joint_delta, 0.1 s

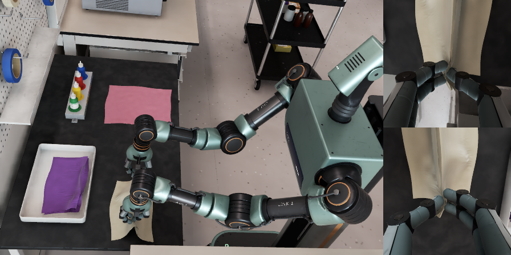R joints 41 -16 67 -9 -101 8, 630 -92 96, 11 7 -99, 99 -2 11, 0, tips 0 -13 144, 12 2 145, -12 2 146. L joints 40 -16 68 -9 -101 7, 629 95 96, 11 -7 -99, -99 0 -11, 0, tips 0 8 144, 12 -7 146, -12 -7 145. Torso joints 725. Base. Camera 620 754 1288, -13 -67 -73, -99 4 14

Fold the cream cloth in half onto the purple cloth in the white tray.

R469509605546494494500t500504498i500497498m500495498 L470505602536493490500t500494497i500505498m500503498 B500500500
